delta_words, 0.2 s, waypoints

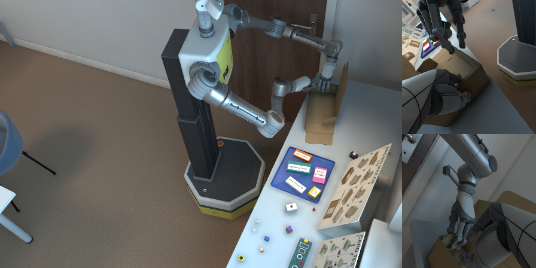R 353 1700 1544, 44 87 23, 83 -49 27, 12, tips 16 32 134, 17 73 135, 7 47 80, -11 44 71. L 456 1767 1626, 6 99 11, 44 -12 89, 5, tips 25 -83 119, 29 -107 132, 5 -103 141, -18 -97 134. Base. Camera 2587, -12 79 60, 99 15 0

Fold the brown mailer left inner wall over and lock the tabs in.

R left 1 down 1 near 34 tipnear 4 ccw 7 tipleft 5 close 4t501505500i500501500m500500500r500500500 L down 3 tipaway 1 close 5t503489490i500506501m501505500r501504500 B500500500
